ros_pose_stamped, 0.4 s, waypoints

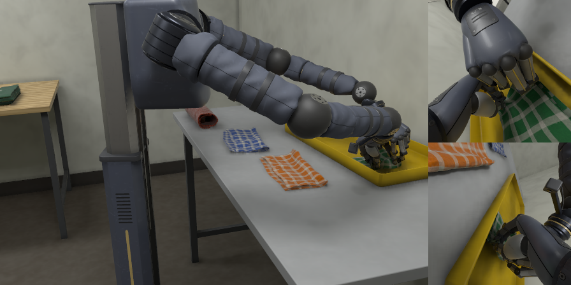R 611 53 34, 42 26 -87, -39 92 8, 0, tips 16 40 124, 21 56 124, 7 54 128, -10 43 56, -22 42 52. L 676 77 34, 29 5 -95, -33 94 -6, 0, tips 13 -40 124, 21 -50 126, 5 -50 125, -10 -43 57, -22 -41 52. Base. Camera 203 -1204 530, -5 95 -32, 100 4 -4
right_pose: {position: {x: 0.6110, y: 0.0525, z: 0.0339}, orientation: {x: -0.182, y: 0.950, z: 0.089, w: 0.236}}
right_gripper: {position: 0.0000}
right_thumb: {thumb_x: 0.0155, thumb_y: 0.0402, thumb_z: 0.1245}
right_index: {index_x: 0.0213, index_y: 0.0560, index_z: 0.1240}
right_middle: {middle_x: 0.0073, middle_y: 0.0537, middle_z: 0.1275}
right_ring: {ring_x: -0.0098, ring_y: 0.0426, ring_z: 0.0565}
right_little: {little_x: -0.0219, little_y: 0.0415, little_z: 0.0517}
left_pose: {position: {x: 0.6763, y: 0.0772, z: 0.0336}, orientation: {x: -0.171, y: 0.974, z: -0.002, w: 0.150}}
left_gripper: {position: 0.0000}
left_thumb: {thumb_x: 0.0132, thumb_y: -0.0403, thumb_z: 0.1242}
left_index: {index_x: 0.0211, index_y: -0.0499, index_z: 0.1255}
left_middle: {middle_x: 0.0055, middle_y: -0.0501, middle_z: 0.1247}
left_ring: {ring_x: -0.0101, ring_y: -0.0425, ring_z: 0.0566}
left_little: {little_x: -0.0221, little_y: -0.0414, little_z: 0.0516}
base: {forward: 0.0000, left: 0.0000, turn_left: 0.000}

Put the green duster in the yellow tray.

right_pose: {position: {x: 0.6106, y: 0.0447, z: 0.0724}, orientation: {x: -0.181, y: 0.951, z: 0.089, w: 0.235}}
right_gripper: {position: 0.0686}
right_thumb: {thumb_x: 0.0151, thumb_y: 0.0049, thumb_z: 0.1238}
right_index: {index_x: 0.0239, index_y: 0.0880, index_z: 0.1252}
right_middle: {middle_x: 0.0062, middle_y: 0.0873, middle_z: 0.1250}
right_ring: {ring_x: -0.0099, ring_y: 0.0397, ring_z: 0.0625}
right_little: {little_x: -0.0218, little_y: 0.0396, little_z: 0.0574}
left_pose: {position: {x: 0.6766, y: 0.0713, z: 0.0724}, orientation: {x: -0.171, y: 0.974, z: -0.001, w: 0.151}}
left_gripper: {position: 0.0679}
left_thumb: {thumb_x: 0.0153, thumb_y: -0.0046, thumb_z: 0.1247}
left_index: {index_x: 0.0240, index_y: -0.0872, index_z: 0.1256}
left_middle: {middle_x: 0.0061, middle_y: -0.0863, middle_z: 0.1254}
left_ring: {ring_x: -0.0101, ring_y: -0.0404, ring_z: 0.0652}
left_little: {little_x: -0.0214, little_y: -0.0402, little_z: 0.0573}
